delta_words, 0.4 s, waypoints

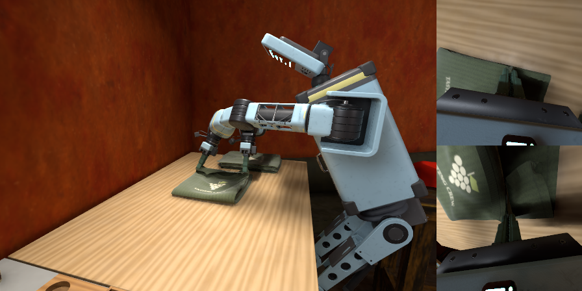R 128 364 1125, -10 94 -33, 28 34 90, 4. L -89 366 1189, -45 89 -12, 29 27 92, 6. Base. Camera 427, 0 21 98, 100 -1 0

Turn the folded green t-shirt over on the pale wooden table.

R right 4 down 9 away 11 tipaway 0 close 3 L right 2 down 10 away 9 tipaway 1 close 6
